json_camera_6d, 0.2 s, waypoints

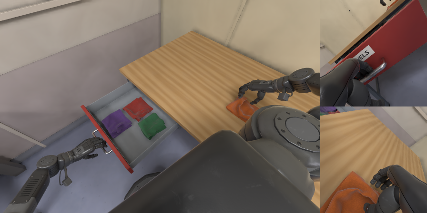R 445 -38 698, -1 57 82, -70 -59 40, 46, tips 14 17 125, 21 77 126, 4 77 126, -13 78 122, -28 80 109. L -324 238 738, 30 29 91, -67 74 -1, 56, tips 15 -11 124, 21 -82 126, 4 -82 125, -13 -83 122, -28 -85 109. Base. Head -34 54. Camera 1417, 1 -57 -82
{"right": {"position": [0.445, -0.038, 0.698], "rotation": [-0.715, 0.572, -0.401, -0.699, -0.592, 0.401], "gripper": 0.046, "thumb": [0.014, 0.017, 0.125], "index": [0.021, 0.077, 0.126], "middle": [0.004, 0.077, 0.126], "ring": [-0.013, 0.078, 0.122], "little": [-0.028, 0.080, 0.109]}, "left": {"position": [-0.324, 0.238, 0.738], "rotation": [0.675, 0.610, -0.416, -0.673, 0.740, -0.007], "gripper": 0.056, "thumb": [0.015, -0.011, 0.124], "index": [0.021, -0.082, 0.126], "middle": [0.004, -0.082, 0.125], "ring": [-0.013, -0.083, 0.122], "little": [-0.028, -0.085, 0.109]}, "base": [0.000, 0.000, 0.000], "head": [-0.600, 0.950]}

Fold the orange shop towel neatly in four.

{"right": {"position": [0.446, -0.037, 0.698], "rotation": [-0.715, 0.572, -0.402, -0.699, -0.592, 0.401], "gripper": 0.060, "thumb": [0.015, 0.007, 0.125], "index": [0.021, 0.087, 0.126], "middle": [0.004, 0.087, 0.126], "ring": [-0.013, 0.088, 0.122], "little": [-0.028, 0.089, 0.109]}, "left": {"position": [-0.324, 0.238, 0.738], "rotation": [0.675, 0.609, -0.417, -0.673, 0.740, -0.008], "gripper": 0.056, "thumb": [0.015, -0.011, 0.124], "index": [0.021, -0.082, 0.126], "middle": [0.004, -0.082, 0.125], "ring": [-0.013, -0.082, 0.122], "little": [-0.028, -0.085, 0.109]}, "base": [0.000, 0.000, 0.000], "head": [-0.600, 0.950]}
